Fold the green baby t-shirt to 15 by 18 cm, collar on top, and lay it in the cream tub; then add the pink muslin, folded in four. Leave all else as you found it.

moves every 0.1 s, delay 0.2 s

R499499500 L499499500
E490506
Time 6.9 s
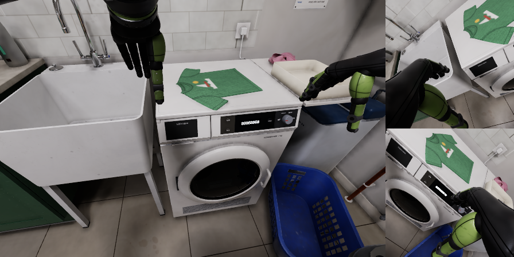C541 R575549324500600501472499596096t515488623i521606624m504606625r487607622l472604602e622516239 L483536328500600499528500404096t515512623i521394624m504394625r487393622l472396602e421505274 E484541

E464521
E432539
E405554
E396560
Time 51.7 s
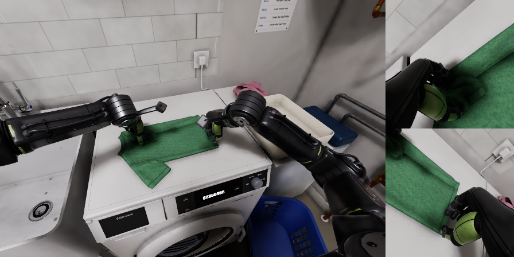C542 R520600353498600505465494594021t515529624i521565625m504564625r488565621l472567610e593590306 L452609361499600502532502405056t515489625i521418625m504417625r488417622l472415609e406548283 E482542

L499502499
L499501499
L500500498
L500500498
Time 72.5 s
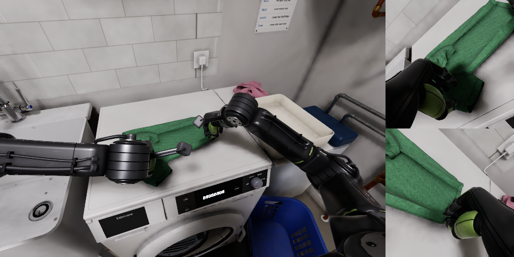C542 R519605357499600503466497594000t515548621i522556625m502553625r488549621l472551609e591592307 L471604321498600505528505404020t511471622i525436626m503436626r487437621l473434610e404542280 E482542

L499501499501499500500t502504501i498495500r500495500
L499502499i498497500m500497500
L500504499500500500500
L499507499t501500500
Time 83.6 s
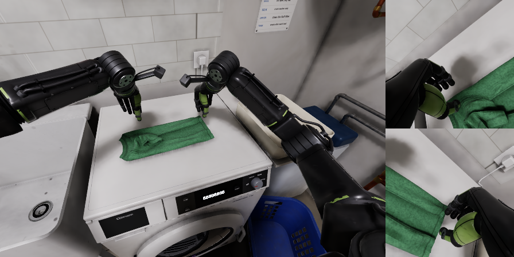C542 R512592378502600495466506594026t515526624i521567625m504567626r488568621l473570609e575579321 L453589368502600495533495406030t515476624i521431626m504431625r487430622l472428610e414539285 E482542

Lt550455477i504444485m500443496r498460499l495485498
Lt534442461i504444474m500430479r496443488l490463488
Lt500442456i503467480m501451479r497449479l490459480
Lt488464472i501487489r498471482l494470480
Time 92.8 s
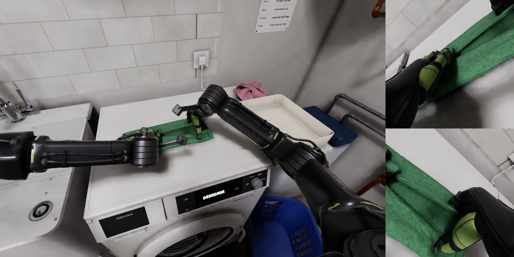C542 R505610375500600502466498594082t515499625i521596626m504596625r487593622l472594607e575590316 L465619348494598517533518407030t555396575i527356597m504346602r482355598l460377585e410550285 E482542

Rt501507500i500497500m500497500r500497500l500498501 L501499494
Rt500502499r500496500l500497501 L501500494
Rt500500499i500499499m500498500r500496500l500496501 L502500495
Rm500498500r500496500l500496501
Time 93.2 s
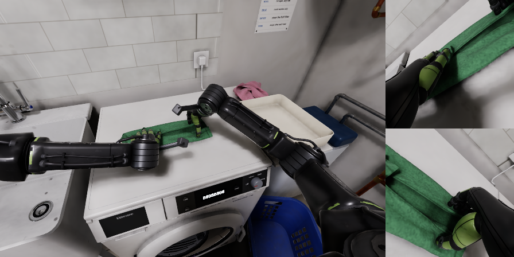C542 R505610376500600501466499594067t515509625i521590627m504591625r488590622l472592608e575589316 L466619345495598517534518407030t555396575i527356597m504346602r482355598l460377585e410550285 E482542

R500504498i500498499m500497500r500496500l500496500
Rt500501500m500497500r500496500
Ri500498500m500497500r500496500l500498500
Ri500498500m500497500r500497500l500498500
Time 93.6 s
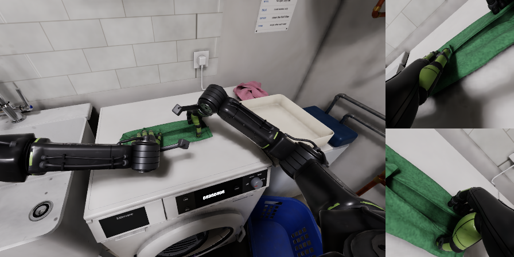C542 R504610375499600501466499594066t515508624i521589625m504589625r488585622l472586609e575590316 L466619344495598517534518407030t555396575i527356597m504346602r482355598l460377585e410550285 E482542

hold
Rr500498500l500498500
Ri500499500m500498500
hold
Rt500501500 L500501498e502497501
L500502498e502498501
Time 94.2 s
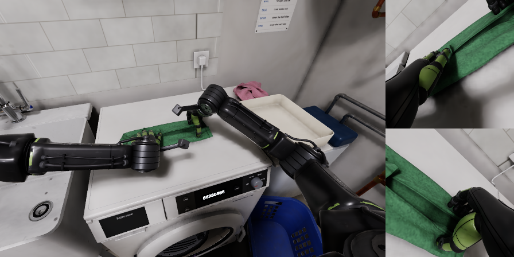C542 R504610375500600501466499594064t515508624i521587625m504585625r488581622l472583609e575590316 L466619345495598517533518407030t555396575i527356597m504346602r482355598l460377585e410550285 E482542

Rt500498501i500502501m500503501r500504500l500504500 L501501497
Rt500493501i500506501m500508501r500511500l501508499 L501501496
Rt500490500i500509500m500511500r500515500l500513497 L501499496
Rt501492500i500505499m500507500r500510500l500508498 L501499496
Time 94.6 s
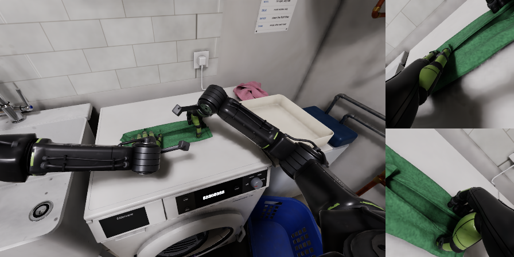C542 R504611375500600501466498594065t514507624i521589626m504586625r488583622l472586609e575590316 L467620344495598517533518407030t555396575i527356597m504346602r482355598l460377585e411550285 E482542

Rt501492499i500505499m500507500r500506500l500506498 L500499496
Rt501494499i500504499m500505500 L500499496
Rm500505500 L501499496
L501499495
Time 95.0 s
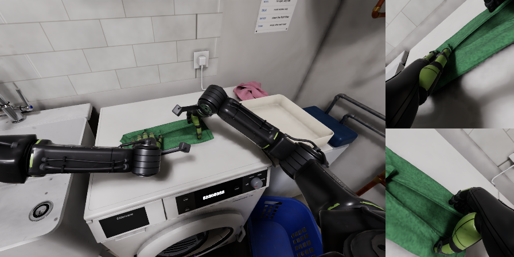C542 R504611375500600502466498594085t515497624i521597625m504596625r488596622l472596606e575590316 L467620342495598517533518407030t555396575i527356597m504346602r482355598l460377585e411550285 E482542

L501499495
Rt501499500 L501499496
Rt501499501i501500501
Rm499501501
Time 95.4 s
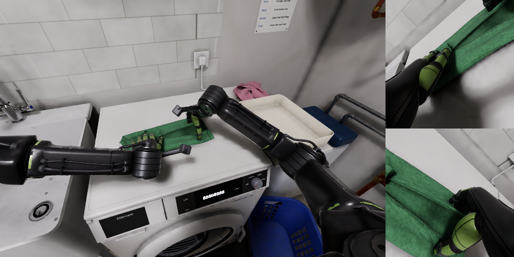C542 R505611375500600502466498594089t515495624i521599625m504598625r488597622l473597606e575590316 L468620341495598517533518407030t555396575i527356597m504346602r482355598l460377585e410550285 E482542

Rt501500501i500499501
Rt500502500m500500501r500496500l500497501
R500503498t500513502i499493501m500496500
R501499498t501526501i500487501m500493500 L500494499
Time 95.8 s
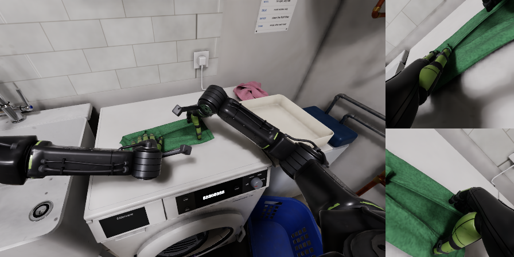C542 R505611375500600502466498594088t515495625i521598626m504598626r488597622l473597606e575590316 L468620340495598517533518407030t555396575i527356597m504346602r482355598l460377585e411550285 E482542

R501495499t502535499i500483501m500490499l499502499 L500489499
R501491500t502525498r500498500l499503499 L499485499
R502486500t500507498i500494499m500495500r500494500l499499500 L500482499
R502482499t500504497i500489497m500486499r500482500l499487501 L502480498e501486499
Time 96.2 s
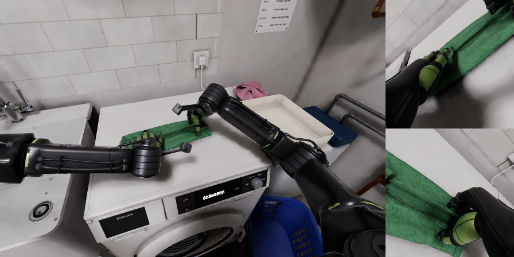C542 R505609375500600501466499594048t516524626i521583627m504590625r488593622l473590609e575589316 L468617340494598517533518407030t555396575i527356597m504346602r482355598l460377585e410549285 E482542

R502480499i500488498m500483500r500478500l500481500 L504478497
R502481500t499478501i500511500m500504501r500503500l500504499 L506475496
R501483501t499467502i500524501m500521501r500518500l500521496 L507475496
R500490500i500523500r500518500 L505485497
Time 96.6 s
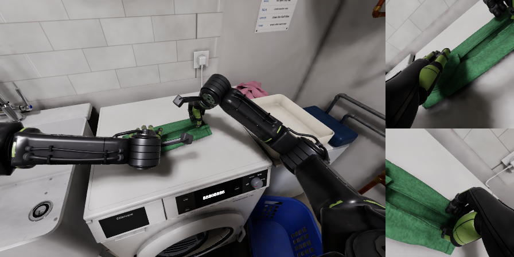C542 R506602375500600501466498594028t516530623i521571625m504575625r488574622l473575610e575586318 L469608340495598517534518407030t555396575i527356597m504346602r482355598l460377585e410543284 E482542

R500496499t500486499m500510499r500511499
hold
hold
hold
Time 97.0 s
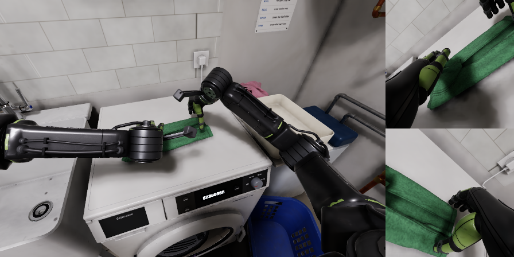C542 R506599376500600501466499594084t515498625i521597626m504597625r487595622l473596607e574584319 L471603339494598517534518407030t555396575i527356597m504346602r482355598l460377585e411540284 E482542

Rr500501500
Lt501500500i500501501r500499498
Lt515512506i499507507m500504503r500499499
Lt523538524i497515515m500516514r501506506l501501503
Lt509568540i495529522m500531519r503516514l505508509
Lt470587543i496529519m500532516r504529520l508513513
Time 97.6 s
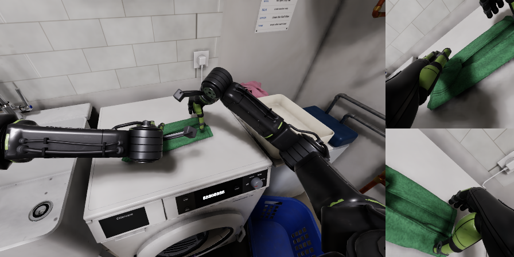C542 R506599376500600501466499594085t515497624i521597626m504597625r487597622l473596607e575584319 L471603339495598517534518407030t559399576i526359599m504348603r483355598l460377585e411540284 E482542

Lt441579525m500530509r503524514l509514513
Lt449548508i499510505r502517508l506508507
Lt473523498r501511504
Lt491509498l502503503
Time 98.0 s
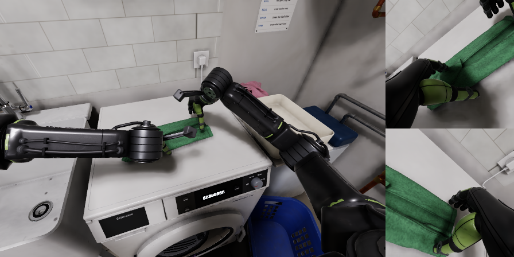C542 R506599376500600501466499594085t515497624i521597626m504597625r487597622l473596607e575584319 L471603339495598517534518407086t544489626i522390622m504385624r486382618l468389598e411540284 E482542

R499498499500499500500t500502500m500499500r500498500l499501500 L500498499500501500500t496502499i500501500m500502500r500506501l501504503
R499497502500496500500t500508501i500497500m500498500 L502496499500503501500l501502501
R500496504501493500500t500502500i500498500m500499500r500497500l500499501 L503493500500506501500t499497501i500501500r500504500l501502501
R501495505501490500500t500512501i500494501m500496500 L505491501499509501500t500492502i500501500m500503500
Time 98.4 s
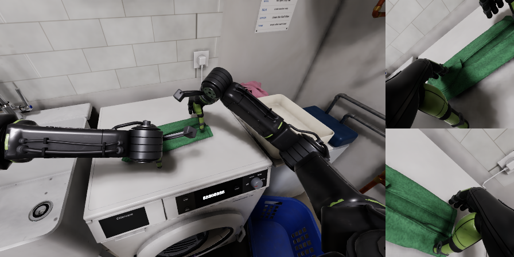C542 R506599376500600501466499594085t515497624i521597626m504597625r487597622l473596606e575584319 L471603339495598517533517407096t516512623i521397625m504394625r487393622l471396602e411540284 E482542

R501495506501489500500t500499500i500499500m500499500r500497500l500497501 L506491501499510501500t500496501m500505500r500503500l500502501
R500494507501487499500t500511500i500494500m500496500 L507491502499511502500t500496501i500496499m500502501
R500494508501486499500t500498499i500498499m500496500r500496500l500499500 L507490502498512502500t500501499i500493498m500502500l500500501
R500495508501485500500i500501500m500499500 L508490503498512502500t500499499i500498498m500503500r500503500
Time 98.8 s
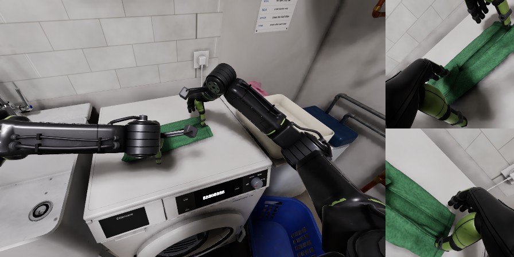C542 R507597379499600502453498588072t515506625i521592626m504593625r487594622l473593608e576583319 L473600340495599516521517404089t515505625i521404627m504398625r487398622l472398603e410538283 E482542

R500495507501485500500t500509499i500494500m500495500r500496500l499500500 L509491503499513502500t500498499m500505500r500505500l500501501
R499495506501485500500t500501500i500499500m500499500 L510492503499513502500r500504500l500504502e501493499
R499496506501484500500t500509500i500494500m500496500r500497500l499500500 L510493503499512502500i500501499m499500500r500503500l500504502
R499497505501485500500t500496500i500499500 L510494503499512502500t500494501i500495499m500501500r500502500l500504502
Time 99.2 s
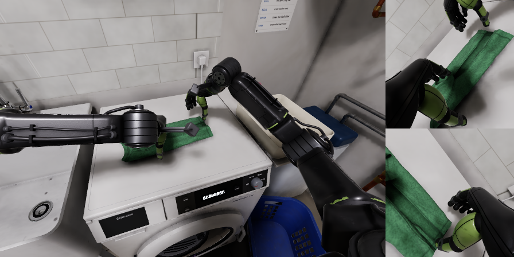C542 R507595383500600503434497575068t515507624i521589626m504590625r488590622l473588609e575581320 L477597342494599515502515401086t515504624i521403627m504402625r487401622l472400604e410536282 E482542

R499498503501486500500t500499500i500501500m500499500r500497500l500499499 L510496504499512502500t500495500i501497498m500505500r500504500
R498498502502485500500t500505500i500498500m500498500l500500499 L511498504500511502500i501502498l500503501
R498499502502485500500t500500499i500501500r500496500l499500499 L512500505500511502500t500497500m500505500r500505500l500504502
R498501502501484500500t501514499i500492500m500495500l499501498 L513501506500511502500i500504498m500504500
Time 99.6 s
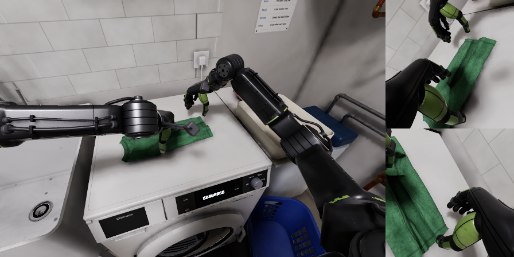C542 R507595385499600504419497558061t515510625i521586626m504587625r488586622l473585610e574579321 L482595344493599514483512402080t515499625i521404627m504404625r487405622l472404607e411534283 E482542

R497503501501483500500t499500500i500496500m500495500r500496500l499503498 L514501507500511502500t500496500i500500499m500505500r500505500l500504502
R497504501501482500500i500496500m500495500 L515502508501512502500i500504500
R498504501501483500500t500503500i500498500m500498500r500496500l500497499 L516502510501512501500t500495500i500505500m500505500r500504500l501505501
R498504500501483501500t500499500i500499500m500499500r500499500l500498500 L517503510500512502500r500503500e515502507
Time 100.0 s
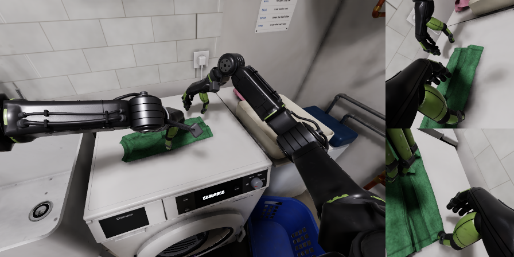C542 R506596387498600506407496536048t516519624i521581626m504582625r488582622l473583610e571577322 L488595347492599514466511407071t515496624i521409625m504411625r487411622l472408608e414535285 E482542

R498504500502482501500t500506499i500496499m500498499r500496500l500494500 L517503510500512502500t500495500i500504500m500505500r500505500l500501499
R498504500502483500500t500499500i500498500m500499500r500499500l500498500 L518503510501511502500i500505500
R498504501501485500500t500502500i500495500m500495500r500495500l500495500 L517504511501511502500i500501500m500501500r500505500l499502498
R498505500501486500500 L517504511501511502500i500501500m500501500r500501500l499500499
